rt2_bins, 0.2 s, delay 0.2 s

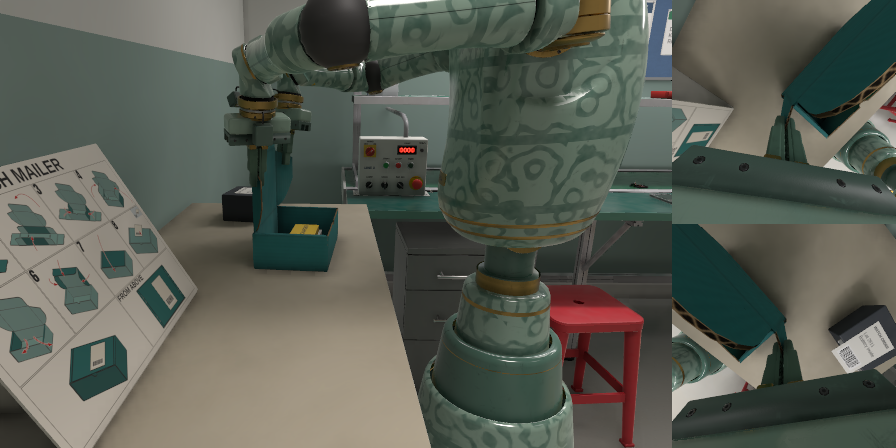R 491 -216 187, 9 14 -99, 84 -54 0, 2. L 506 52 190, 8 -15 -99, -90 -44 0, 2. Base. Camera 334 938 361, 2 -96 -28, -100 -3 1

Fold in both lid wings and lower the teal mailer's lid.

0 123 131 128 129 123 100 255 123 126 127 127 122 156 255 128 128 128
